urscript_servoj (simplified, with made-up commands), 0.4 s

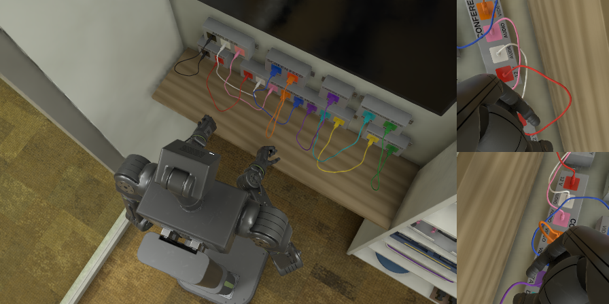R joints -10 20 -43 125 -47 -68 -7, 399 -130 979, 53 -64 -56, 78 63 1, 12, tips 12 22 105, 13 56 106, 5 37 62, -9 34 56, -18 33 50. L joints -20 6 -17 125 -32 -48 -34, 432 190 978, 54 64 -55, -77 64 0, 11, tips 13 -23 105, 13 -55 106, 5 -36 63, -8 -34 56, -18 -33 50. Torso joints 879. Base. Camera -117 -262 2504, 29 19 -94, 38 -92 -7
right: servoj([-0.1785, 0.3480, -0.7534, 2.1875, -0.8187, -1.1882, -0.1144])
right: rq_move(218)
right: set_thumb([0.012, 0.022, 0.105])
right: set_index([0.013, 0.056, 0.106])
right: set_middle([0.005, 0.037, 0.062])
right: set_ring([-0.009, 0.034, 0.056])
right: set_little([-0.018, 0.033, 0.050])
left: servoj([-0.3496, 0.1059, -0.2911, 2.1858, -0.5553, -0.8291, -0.5870])
left: rq_move(221)
left: set_thumb([0.013, -0.023, 0.105])
left: set_index([0.013, -0.055, 0.106])
left: set_middle([0.005, -0.036, 0.063])
left: set_ring([-0.008, -0.034, 0.056])
left: set_little([-0.018, -0.033, 0.050])
set_torso([0.879])
set_base([0.000, 0.000, 0.0000])

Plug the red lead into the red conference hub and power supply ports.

right: servoj([-0.2651, 0.3445, -0.6447, 2.2090, -0.8321, -1.1945, -0.0816])
right: rq_move(217)
right: set_thumb([0.013, 0.022, 0.105])
right: set_index([0.013, 0.057, 0.106])
right: set_middle([0.006, 0.037, 0.062])
left: servoj([-0.3471, 0.0100, -0.3913, 2.1450, -0.8062, -0.9372, -0.4204])
left: rq_move(220)
left: set_thumb([0.013, -0.022, 0.105])
left: set_index([0.013, -0.056, 0.106])
left: set_middle([0.005, -0.037, 0.062])
set_base([0.000, 0.000, -0.0001])
